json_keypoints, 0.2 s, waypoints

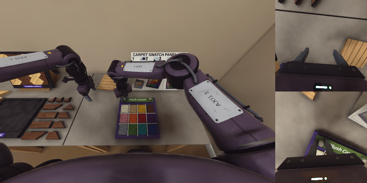R 511 94 873, 0 0 -100, 50 -87 0, 27. L 502 305 940, 0 0 -100, 100 0 0, 84. Base. Head -1 52. Camera 132 2 1439, 62 -1 -79, -1 -100 0
{"right": {"points": [510.4, 94.2, 992.8, 498.9, 114.5, 872.8, 522.3, 73.8, 872.8]}, "left": {"points": [502.4, 305.3, 1060.0, 554.2, 305.2, 939.8, 449.9, 305.0, 940.1]}, "base": [0.0, 0.0, 0.000], "head": [-0.010, 0.901]}

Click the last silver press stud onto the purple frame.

{"right": {"points": [509.9, 93.6, 1004.9, 498.4, 113.8, 884.9, 521.8, 73.1, 884.9]}, "left": {"points": [502.5, 305.1, 1059.8, 554.2, 305.1, 939.6, 450.0, 305.0, 940.0]}, "base": [0.0, -0.1, 0.000], "head": [-0.008, 0.901]}
